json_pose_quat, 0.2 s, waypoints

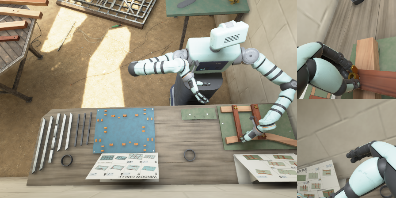R 375 -117 1336, 23 91 -34, 97 -25 -1, 81, tips 13 -10 103, 18 89 104, 3 90 105. L 557 211 935, -1 1 -100, -71 70 1, 8, tips 14 -26 105, 20 -48 106, 5 -47 104. Base. Camera 707 -389 2136, -36 -4 -93, 1 100 -5
{"right": {"position": [0.375, -0.117, 1.336], "rotation": [0.353, -0.648, -0.502, -0.450], "gripper": 0.081, "thumb": [0.013, -0.010, 0.103], "index": [0.018, 0.089, 0.104], "middle": [0.003, 0.090, 0.105]}, "left": {"position": [0.557, 0.211, 0.935], "rotation": [0.004, 0.386, -0.922, -0.006], "gripper": 0.008, "thumb": [0.014, -0.026, 0.105], "index": [0.020, -0.048, 0.106], "middle": [0.005, -0.047, 0.104]}, "base": [0.000, 0.000, 0.000]}

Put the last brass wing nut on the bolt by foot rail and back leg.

{"right": {"position": [0.375, -0.116, 1.337]}, "left": {"position": [0.558, 0.212, 0.935], "rotation": [0.008, 0.165, -0.986, -0.003], "gripper": 0.000, "thumb": [0.014, -0.032, 0.103], "index": [0.019, -0.041, 0.104], "middle": [0.005, -0.046, 0.103]}}
